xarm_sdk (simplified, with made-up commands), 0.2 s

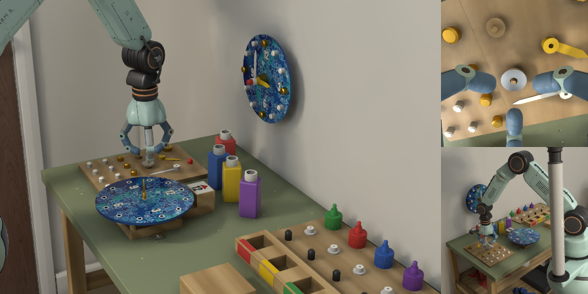R 455 168 43, 1 0 -100, 69 -73 1, 40, tips 0 -28 132, 24 14 133, -24 14 132. Base. Camera -145 -1325 779, 43 81 -41, 88 -47 1
arm.set_servo_cartesian([454.9, 167.5, 42.9, 179.6, -0.4, 43.3])
arm.set_gripper_position(238)
arm.move_thumb(0.0, -28.2, 132.3)
arm.move_index(24.2, 14.0, 132.6)
arm.move_middle(-23.9, 13.8, 132.3)
base.move(0.0, 0.0, 0.0)

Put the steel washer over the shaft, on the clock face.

arm.set_servo_cartesian([454.6, 166.1, 27.9, 179.7, -0.3, 43.3])
arm.move_index(24.0, 14.1, 132.2)
arm.move_middle(-24.6, 14.3, 132.0)
base.move(-0.1, -0.1, 0.0)
